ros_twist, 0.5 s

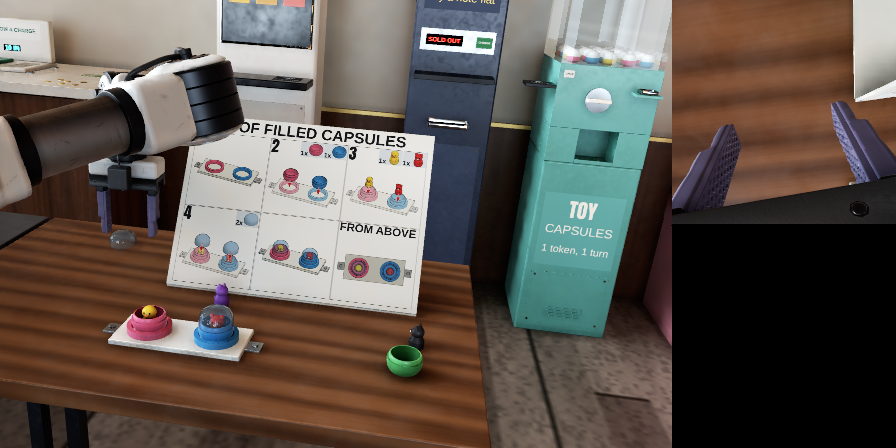R 780 175 90, -1 0 -100, 37 -93 0, 68. Base. Camera -12 -558 497, 86 38 -35, 43 -90 6

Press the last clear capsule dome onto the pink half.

twist: {linear: {x: 0.142, y: 0.161, z: -0.016}, angular: {x: 0.00, y: -0.01, z: 0.00}}
gripper: {position: 0.068}
cmd_vel: {linear: {x: 0.000, y: 0.000}, angular: {z: 0.000}}
